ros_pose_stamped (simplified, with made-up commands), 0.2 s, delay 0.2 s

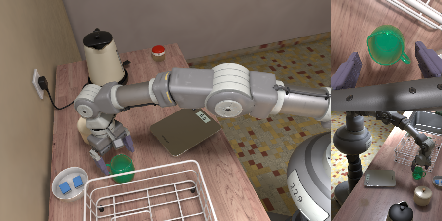R 636 -262 92, -9 14 -99, 85 53 0, 94. Camera 591 232 774, -16 -68 -72, -96 28 -5
pose: {position: {x: 0.6361, y: -0.2618, z: 0.0924}, orientation: {x: -0.481, y: -0.872, z: -0.041, w: 0.074}}
gripper: {position: 0.0940}

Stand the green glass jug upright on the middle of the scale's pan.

pose: {position: {x: 0.6316, y: -0.2548, z: 0.0377}, orientation: {x: -0.481, y: -0.872, z: -0.041, w: 0.074}}
